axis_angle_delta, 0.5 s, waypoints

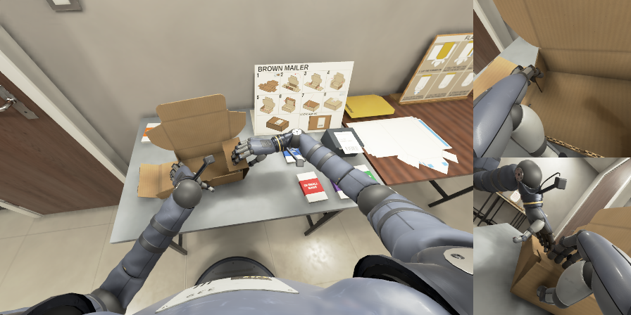R 493 -66 75, -9 68 -73, -10 72 69, 47, tips 15 16 124, 21 77 125, 4 78 126, -12 75 122, -27 77 109. L 471 103 40, 32 -29 -90, -70 -71 -2, 96, tips 14 37 105, 21 -129 107, 4 -131 108, -12 -131 104, -31 -125 83. Base. Head -6 54. Camera 122 -8 628, 59 -6 -81, -11 -99 0

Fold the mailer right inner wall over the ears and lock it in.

right position: -0.1 1.2 -1.4; rotation: -0.99 -0.12 0.01 21.4; gripper: 3.8; thumb: 0.0 0.5 0.0; index: 0.0 -0.2 0.0; middle: 0.0 -0.3 -0.1; ring: 0.0 -0.3 0.0; little: 0.0 -0.3 0.0
left position: 0.1 0.1 -0.1; rotation: -0.02 -0.64 -0.77 0.6; thumb: 0.1 -0.1 0.1; index: -1.6 -0.4 -0.6; middle: 1.1 1.8 0.7; ring: 0.0 -0.1 0.0; little: 0.0 0.0 0.0
base: 0.0 0.0 0.0
head: 0.2 0.0
